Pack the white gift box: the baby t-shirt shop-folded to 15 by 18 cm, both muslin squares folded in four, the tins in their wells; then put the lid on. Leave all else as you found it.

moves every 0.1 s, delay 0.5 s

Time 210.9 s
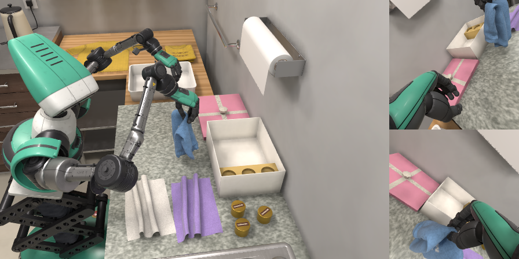C540 R496669468500600500599500514000t515536625i522550626m504549626r488547622l472549609e447665396 L476680551512599494412514545016t515469625i521438626m504438626r487437622l473435610e384678598

R514500498500500499500
R516500498500500498500
R518501498
R520501498501500498500
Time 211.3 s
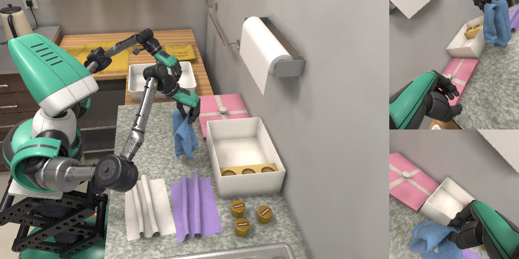C540 R498669468500600500599500514000t515536625i522550626m504549626r488547622l472549609e447665396 L476680551512599494412514545016t515469625i521438626m504438626r487437622l473435610e384678598

R521502498501500497500
R521503498500500497500
R521503499500500497500
R522503500501501497500
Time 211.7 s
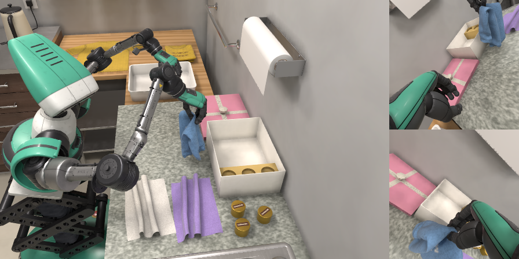C540 R503669467502600500599498514000t515536625i522550626m504549626r488547622l472549609e448665397 L476680551512599494412514545016t515469625i521438626m504438626r487437622l473435610e384678598

R522503500501501496500
R521504501500500496500
R521504501500500497500e500499505
R521504502501500496500
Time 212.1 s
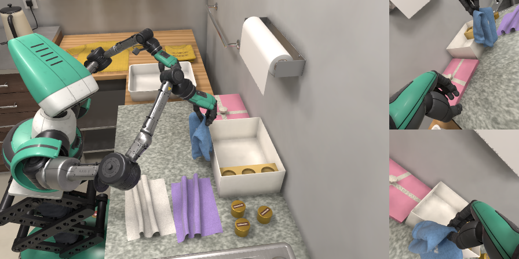C540 R513670466505600500599495514000t515536625i522550626m504549626r488547622l472549609e449666399 L476680551512599494412514545016t515469625i521438626m504438626r487437622l473435610e384678598

R520504502501500496500
R520507502501500496500
R521507502501500496500
R521508503501500495500
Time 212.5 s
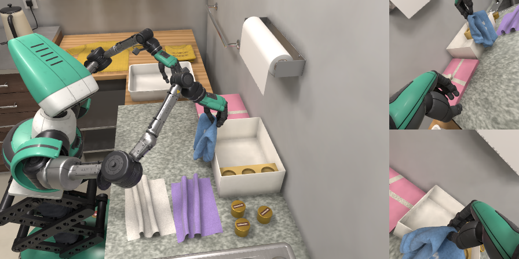C540 R522672467509600501599490513000t515536625i522550626m504549626r488547622l472549609e450667402 L476680551512599494412514545016t515469625i521438626m504438626r487437622l473435610e384678598

R520509503501500495500
R520509502500500495500
R520510502500500496500
R519510502501500496500
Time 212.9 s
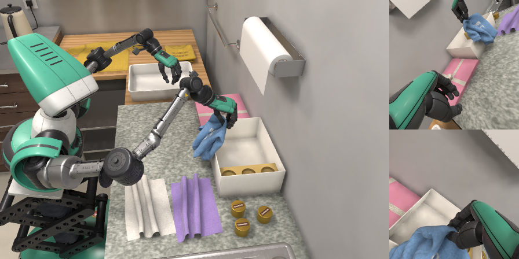C540 R533675468515599502598485513000t515536625i522551626m504550626r488547622l472549609e450668405 L476680551512599494412514545016t515469625i521438626m504438626r487437622l473435610e384678598

R518510503501500496500
R518509502501500496500
R516509502501500496500
R514509502500500496500
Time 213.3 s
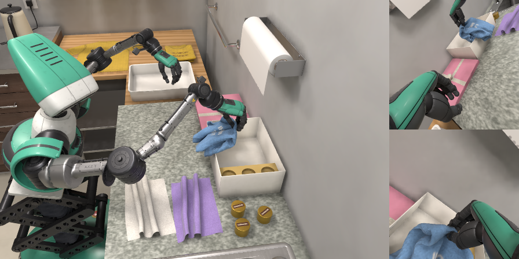C540 R542679469521598502597479513000t515536625i522551626m504550626r488547622l472549609e452670409 L476680551512599494412514545016t515469625i521438626m504438626r487437622l473435610e384678598

R511508502500500497500
R509506502501500497500
R506504500
R504503500
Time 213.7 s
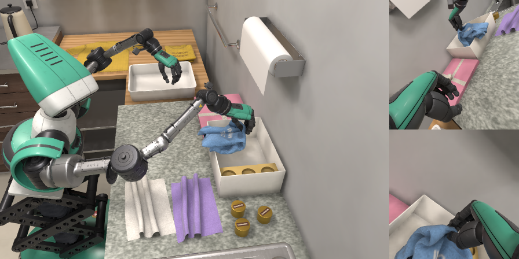C540 R551683470526596504596474513000t515536625i522551626m504550626r488547622l472549609e452672413 L476680551512599494412514545016t515469625i521438626m504438626r487437622l473435610e384678598

R502501500500501499500
hold
hold
hold
